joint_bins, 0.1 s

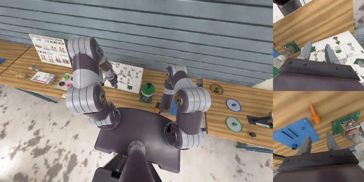R joints -16 45 50 115 6 -53 22, 303 -138 860, 39 3 -92, 17 98 10, 50. L joints 20 5 55 97 0 23 -54, 348 295 1001, -1 0 -100, 56 83 0, 46. Torso joints 832. Base. Camera 4 15 1687, 43 10 -90, 23 -97 0

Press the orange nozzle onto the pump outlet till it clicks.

117 139 133 118 136 117 126 136 128 128 128 128 128 128 128 125 128 128 128 128
